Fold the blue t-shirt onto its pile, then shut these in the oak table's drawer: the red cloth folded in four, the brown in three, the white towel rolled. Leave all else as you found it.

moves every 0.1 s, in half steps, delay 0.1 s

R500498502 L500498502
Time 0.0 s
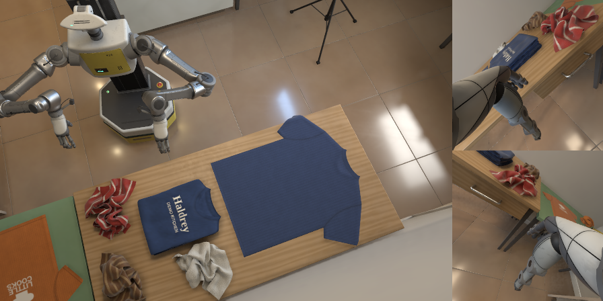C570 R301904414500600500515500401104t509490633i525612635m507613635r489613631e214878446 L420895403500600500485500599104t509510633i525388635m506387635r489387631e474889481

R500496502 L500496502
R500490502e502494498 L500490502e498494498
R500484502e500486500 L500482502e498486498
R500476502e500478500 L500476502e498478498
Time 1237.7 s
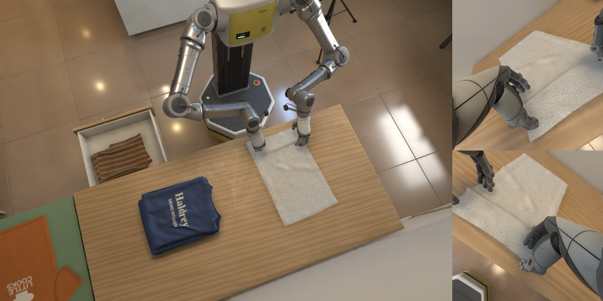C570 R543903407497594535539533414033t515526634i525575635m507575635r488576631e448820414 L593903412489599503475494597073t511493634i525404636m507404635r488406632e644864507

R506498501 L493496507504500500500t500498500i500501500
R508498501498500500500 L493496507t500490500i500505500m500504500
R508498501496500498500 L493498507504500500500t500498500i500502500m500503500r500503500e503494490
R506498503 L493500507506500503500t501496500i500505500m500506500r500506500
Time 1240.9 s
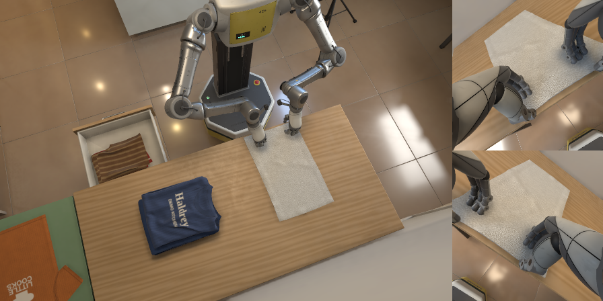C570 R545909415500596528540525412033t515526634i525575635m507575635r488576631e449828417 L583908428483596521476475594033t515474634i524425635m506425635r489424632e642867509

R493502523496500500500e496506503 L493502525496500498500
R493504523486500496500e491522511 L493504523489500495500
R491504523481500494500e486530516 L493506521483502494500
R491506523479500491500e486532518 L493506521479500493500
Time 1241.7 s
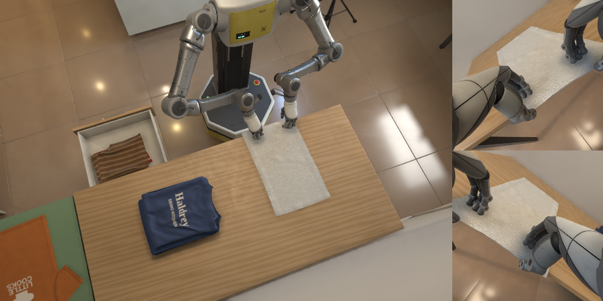C570 R542910423509600502541499409034t515526634i525576635m506576636r488576631e443840424 L580910436492600496475502597034t514474634i525424636m506423636r489424632e641874523

R496510518471500490500 L494510517473500491500
R496510518471500490500m501499499e497540526 L494510517471500490500
R494510517473500491500e497536524 L494510517471500490500
R494510517471500490500e497536526 L494512517471500490500m500502500
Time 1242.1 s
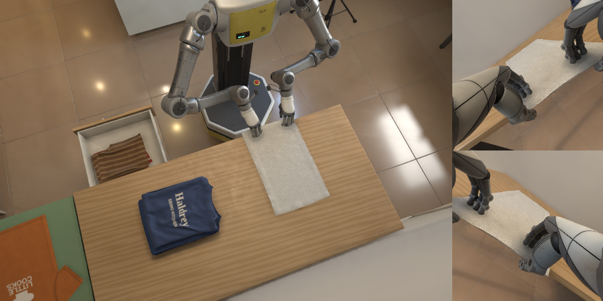C570 R541911425515598483540479411036t514525634i525576635m506578635r488577631e442847428 L579911438499597478476521595036t514475634i525423635m506422636r489423632e640876531

R496508514477500491500m500498500e500528520 L496508514479500493500
Re501514510 L497504508490500497500
Rm500497500 L500504504m500503499
hold
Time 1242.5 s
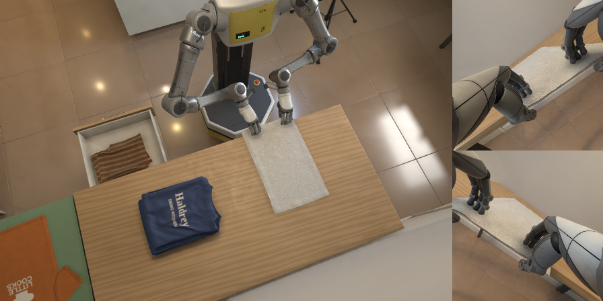C570 R541912427519594471539466414036t514525634i525576635m507578635r488577631e442852432 L578912440503594466477534591036t514475634i525423635m506422636r489423632e638879538

Li500501500
Lm500504500
Rm499497500
hold
Lm500505499
hold
Li501501500
R498502502498500500500t500499501i500501501m500498500r500501500 L500502502498500500500t500501500i501500500m500503499r500499500
R498504502488500497500m500499500 L500506502488500497500i500499500
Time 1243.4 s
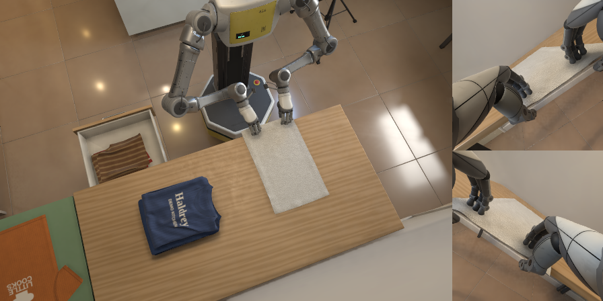C570 R541912426519594471539465415035t514525634i525576635m506577635r488577631e442852432 L579912440503594465477535591035t514475634i525424635m506423635r489423632e638879538

R500508504479500493500t500499500i500501500 L500508504479500493500
R499510506473500491500 L499510506475500491500
R497512506473500491500e508524517 L500512504473500491500e494504519
R498512504473500491500e510522513 L500512504473500491500
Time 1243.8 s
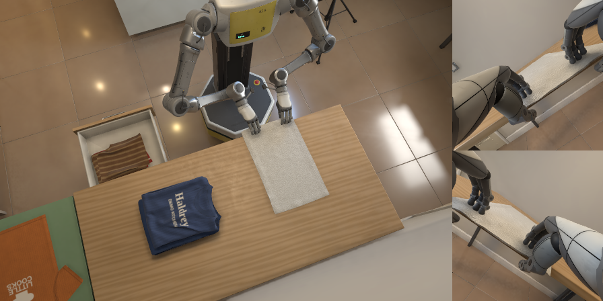C570 R541914427525585454536448423037t514524634i525578635m506577636r488578631e443858436 L579914440509585449480552583036t514476634i525423635m506424635r489422632e636880543

R500512502473500491500t500502500i500499500m500497499r500498500e512524516 L500512504473500491500t500498500i500501500r500502500
R500510500471500490500t501505500i500496500m500495500r500495500e512524518 L500510502471500490500t501495500i500504500m500505500r500505500
R500508498471500489500r500495500e516522516 L500508498471502490500
R500508498471500489500i500495500e516520514 L502508498471502490500t500499500i500502500m500501500
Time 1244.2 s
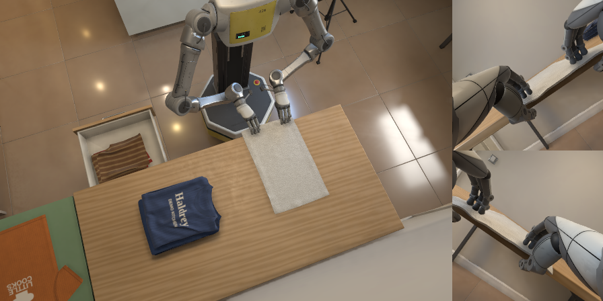C570 R541915426530573439532432434032t515527634i525576635m506575635r488575631e444862439 L579915440514573433484568571032t515473634i525424635m507425635r489425632e635881545

R500508498471500490500t500504499i500497499m500498499r500495500e520522515 L502508498471500490500t500495499i500503500m500501500r500504500
R500506496471500490500t500499500i500499500m500499500r500499500e521522513 L500508496471500490500t500500501i500501500m500501500r500501500
R502506496473500491500t500501500i500499500m500499500r500499500 L500506496473500491500t500498500m500501500r500502500
R502502496t500506499i499496500m500497500r500497500 L502502496485500494500t500492498i499506499m500503499r500503500
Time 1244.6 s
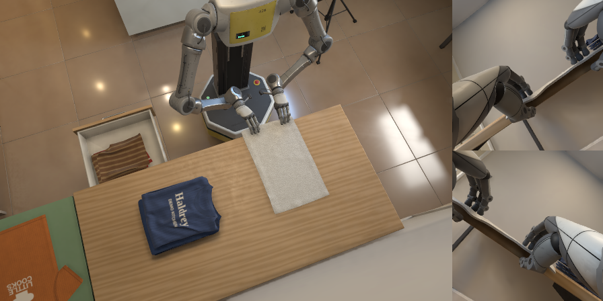C570 R542916425536553423526416453028t515529634i525573635m506573635r488571631e449868443 L579916438520554418490584553028t515471634i525426635m507427635r489429632e633883543

R500496498t500501500i500498500r500496500 L502496498t500498500i500503500m500503500r500504500
R500492498502500502500t500503501i500496500m500495500 L502492498504500500500t500497500i500505500m500504500
R500492500506500503500t500501501i500496500m500495500r500497500 L500492498506500503500t500500501i500504500m500504500r500504500
R500492500512500503500i500496500m500495500r500496500 L500492500509500505500t500497500i500505500m500504500r500504500
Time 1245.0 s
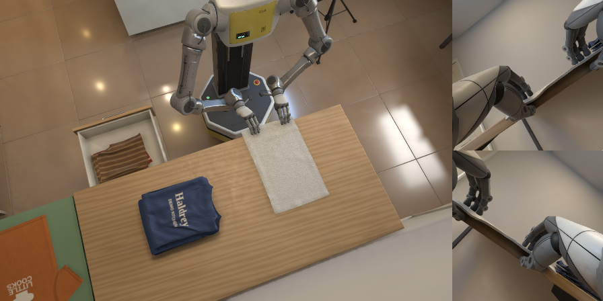C570 R542915424536553423526415453021t516532634i525570635m506569635r488568631e449867443 L579915437520554418491584553020t516467634i525430635m507430635r489432632e633882542

R500490500516500504500t501505500i500495500m500495500 L500492500515500506500t500497500i500505500m500504500
R500490500515500506500i500495500 L500490500517500506500t501497500i500505500m500504500
R500492498517500506500t500505499i500497499m500498499r500496500e491482487 L500490500517500506500t500497500i500506499m500505500r500503500
R500492498517500506500t501513496i499493498m500495498r500495500e494480485 L500492500517500506500t500497500i500507499m500505500r500506500
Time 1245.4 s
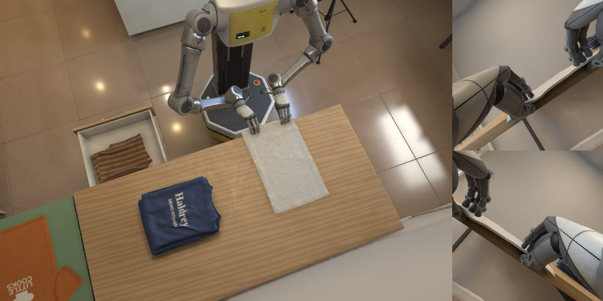C570 R542913424533563430529422444012t516537634i525565636m506565636r488564631e447865441 L579913437517563425487577562013t516463634i525435636m507434635r489436632e634882544

R500492500517500506500t502520493i498489496m500493497r500495500 L500494500517500506500t500497501i500506500m500505500
R500492500517500506500t502518493 L500494502517500506500t501497501i500505500m500506500r500506499
R500494502515500506500t501513495i499490497m500495498 L500494502516500504500t501496500i499507499m500506499r500507499
R498496502510500503500t501513495 L500498500510500503500t501494500i499508499m500507499
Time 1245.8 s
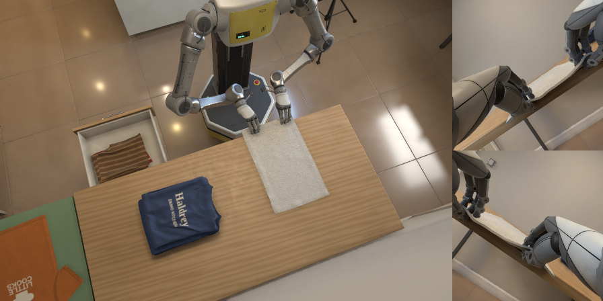C570 R542912424530573439532432434000t518546632i524563635m507562634r489559632e445861438 L579912437514573434484568572006t517460635i526439636m507438637r489442632e635881545

R498498500t501513495m499495498r500499500 Lt501493500i499508499m500508499r500506500
Rt501513494i498489496m499494498 Li499503499m500502499
Rt501513494r500499500 L500502502t502487496i498509497m499507497
Rt501514494 Lt503478492i497514495m499510496
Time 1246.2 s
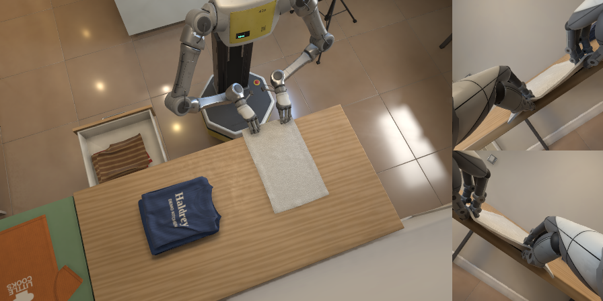C570 R542912424530575442533434432000t518546632i525562635m506561634r489558632e444860438 L579912437513575435483566573003t517460636i525442637m507439637r489446633e635881545

R500498502t501514494 L502502500502500500500t504471488i496518493m499513495
R500498502t501514494 Lt504472489
Rt501514494 L500504502t503472489
Rt501514494 Lt503472489
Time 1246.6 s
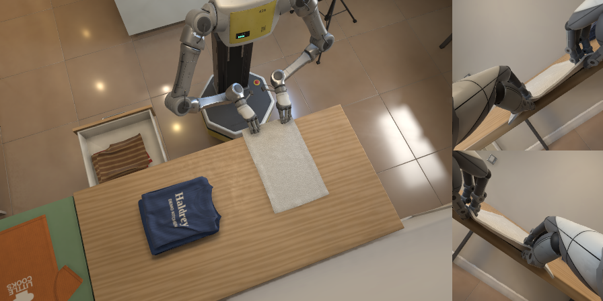C570 R542912424530575441533434432000t518546632i525562635m506560634r489557632e444860438 L579911437513576436484565574000t517459636i522444636m507442637r489447632e635881545

Rt501514494 Lt503472489
Rt501514494 Lt503472489
R500498502502500500500t501514494 Lt503472489
R500496500510500503500t501514494 L502500500510498503500t503472489
R500492498519500506500t501514494 L502496498519498506500t503472489
R500490498523500509500t501514494e494476481 L502494498523500509500t503472489e508496485
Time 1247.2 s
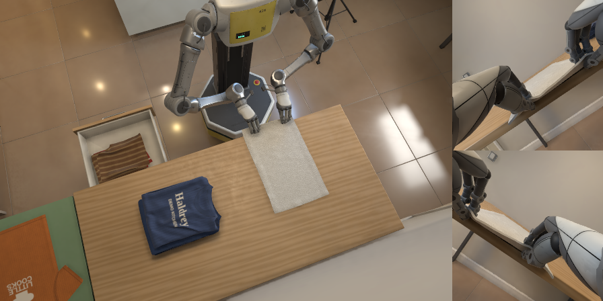C570 R542912424528579445534439429000t518546632i525562635m506560634r489557632e443860437 L579911437512579440482561577000t517459636i522444636m507442637r489447632e635881545

R498490496523500509500t501514494e496474479 L504492500523500509500t503472489
R500488496521500509500t501514494e496474481 L504492498523500507500t504472489
R500488498523500509500t501514494e496476483 L502492498523500507500t504472489
R498490496525500509500t501514494e496472481 L502490496525498507500t504472489
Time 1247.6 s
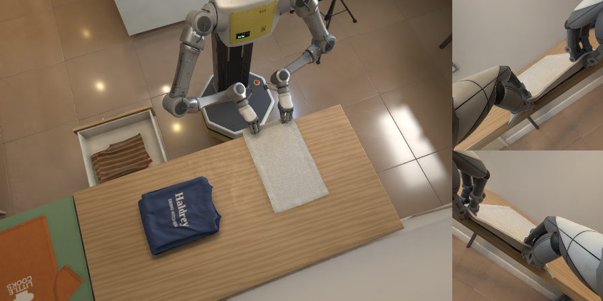C570 R542910424523589460537454419000t518546632i525562635m506560634r489557632e442855434 L580910437506589455479546587000t517459636i521444636m507443637r489448632e637880541

R501492494527500509500t501514494r500499500e499470478 L503490494527498509500t504472489
R501492494527500509500t501514494e501466476 L503492494529500510500t504472489
R501492494529500510500t501514494 L503494494529500510500t504472489
R501492494529500511500t501514494 L503492494529500510500t504472489
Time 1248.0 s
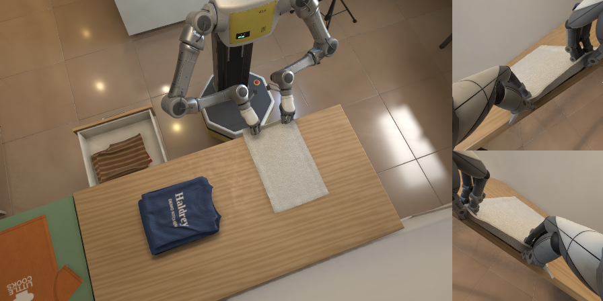C570 R542909423517597480540475412000t518546632i525562635m506560634r489557632e442848429 L580909436499597474476525594000t517459636i521444636m507443637r489448632e638878534

R501494494529500511500t501514494 L502494496529500510500t504472489
R501492492527500509500t501514494 L504492497529500510500t504472489
R501492492529500510500t501514494 L505494495529500510500t504472489e510480453
R501494494529500511500t501514494 L503494494529500508500t504472489
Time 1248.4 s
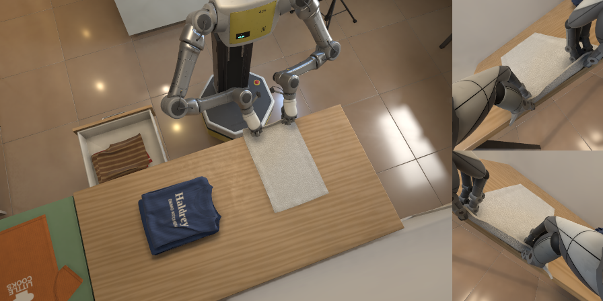C570 R542909422509600502541498409000t518545632i525561635m506560634r489556632e443841425 L580908436491600496476502597000t517459636i521444636m507443637r489448632e640876526

R501494494527500511500t501514494 L505494495529500508500t504472489
R501494492527500511500t501514494e517456474 L505494495529500510500t504472489
R501494492529500511500t501514494e519454474 L505496493529498510500t504472489
R501496490531502512500t501514494e521460478 L505498493529498510500t504472489
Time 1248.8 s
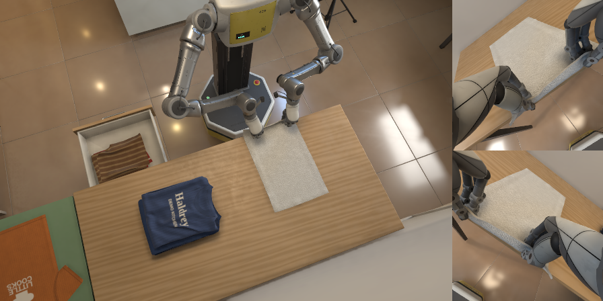C570 R542908422501597523541521411000t518545632i525561635m506559634r489556632e445833420 L580908435484597518477479595000t517459636i521444636m507443637r489448632e641872517

R501498488531502512500t501515494e522464481 L505498491531500510500t504472489
R503500488531500512500t501515494e526466481 L505500491531500510500t504472489
R503500488531500512500t501515494e530466481 L505500489531500510500t504472489
R501498488531500512500t501515494 L507500489531498512500t504472489
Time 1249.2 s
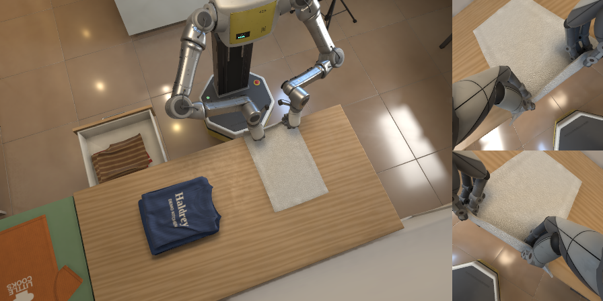C570 R543908421493589546538545419000t518545632i525561635m506559634r489556632e450825415 L581908434477589540479455587000t517459636i521444636m507443637r489448632e640868508

R503500488531500512500t501515494 L505500491533498512500t503472489
R503502488531500512500t501515494m500495498 L505502491533500510500t503472489
R501502488531500512500t501515494i498490496 L505502491531500510500t503472489
R501502488531500512500t501515494 L505502491531500510500t503472489i500516494e496472453
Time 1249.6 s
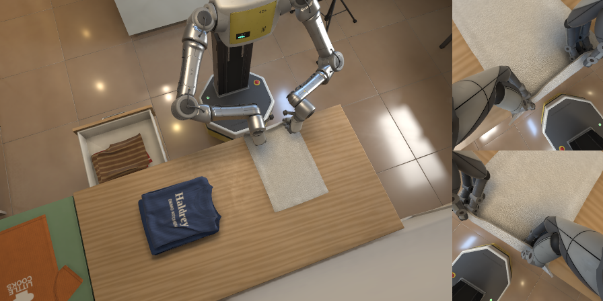C570 R543908419486574566533566433000t518545632i525561635m506559634r489556632e457820412 L581907433470574561484433573000t517459636i521444636m507443637r489448632e637865499

R501500490529500510500t501515494 L505502493529500510500t503472489e504462452
R500500496517500506500t501515494 L505500495517498506500t503472489e502474470
R500500500506500503500t501515494 L504500498t503472489
Rt501515494i499489497 Lt503472489
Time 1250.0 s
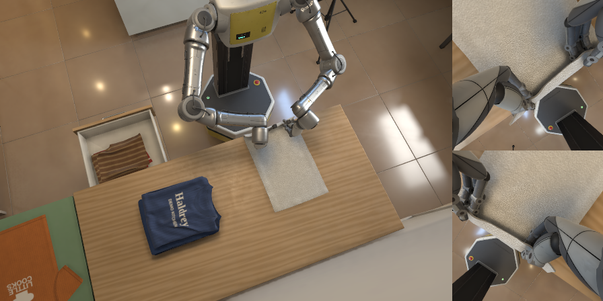C570 R544907418482561577529578445000t518545633i524561634m506558634r489556632e464820411 L582907431465560572489421560000t517459636i524445636m507443637r489448632e637859491

Rt501515494 L502500502498500498500t503472489
Rt501515493 Lt503472489
Rt501516494i498489496m500495499r500499500 Lt503472489
Rt501516494 Lt503472489
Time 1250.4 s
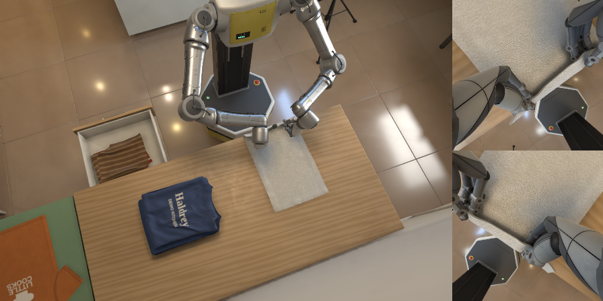C570 R544907418482561577529578445000t518545633i525560635m506558634r489556631e464821411 L582907431466561572488421561000t517459636i524445636m507443637r489448632e637859491

Rt501516493 Lt503472489
Rt501517493i498488496m500495498r500499500 Lt503472489
Rt501517493r500499500 Lt503472489
Rt501517493 Lt503472489
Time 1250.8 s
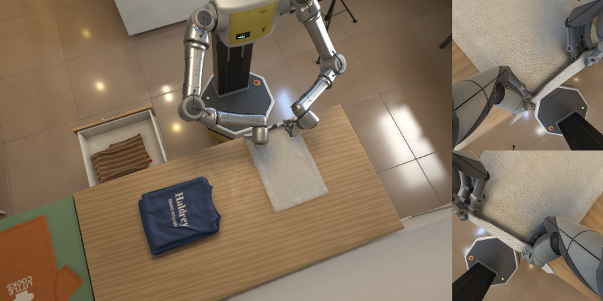C570 R544907418482561577529578445000t518545633i525560635m506558635r489555632e464821411 L582907431466561572488421561000t517459636i524445636m507443637r489448632e637859491

Rt502518493m500494498r500499500 Lt503472489
Rt502518492 L500498502t503472489
Rt502518492 Lt503472489
Rt502518492r500499500 L500498500t503472489
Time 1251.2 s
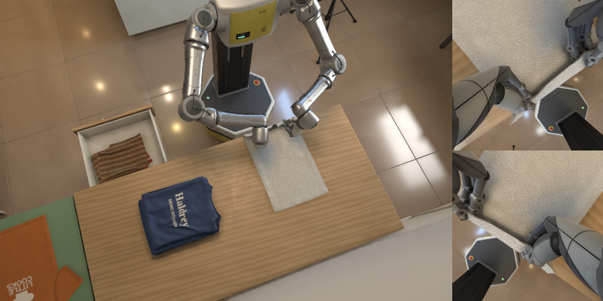C570 R544908418482561577529578445000t518545633i525560636m506557635r489554632e464821411 L582907431466561572488421561000t517459636i524445636m507443637r489448632e637859491

R500498498t502518492i497488495 L502500496t503472489
R500500496t502519492 L503500492t503472489
R500500496t502519492 L503500490t503472489
R500500496494500499500t502517493i498489495 L503498492494500497500t503474490i498514495m499508496
